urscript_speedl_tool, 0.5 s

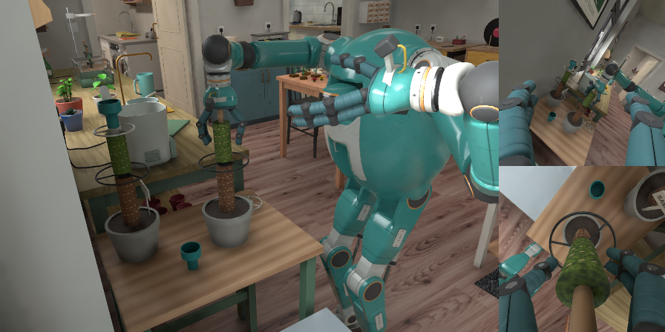R -87 344 957, -1 100 -2, -98 0 22, 70, tips 0 -44 145, 12 43 147, -12 43 147. L 108 132 598, -79 7 61, 53 -44 73, 126, tips 0 75 145, 12 -74 147, -12 -74 147. Base. Camera 665, -2 41 91, 100 4 0

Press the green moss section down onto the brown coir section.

speedl(in_tool([0.006, 0.002, -0.038, -0.01, 0.04, 0.00]), a=5) # right
rq_move(112) # right
set_thumb([0.000, 0.000, 0.000]) # right
set_index([0.000, 0.000, 0.000]) # right
set_middle([0.000, 0.000, 0.000]) # right
speedl(in_tool([-0.002, -0.001, 0.001, 0.00, 0.00, 0.00]), a=5) # left
rq_move(0) # left
set_thumb([0.000, 0.000, 0.000]) # left
set_index([0.000, 0.000, 0.000]) # left
set_middle([0.000, 0.000, 0.000]) # left
set_base([0.000, 0.000, 0.000])
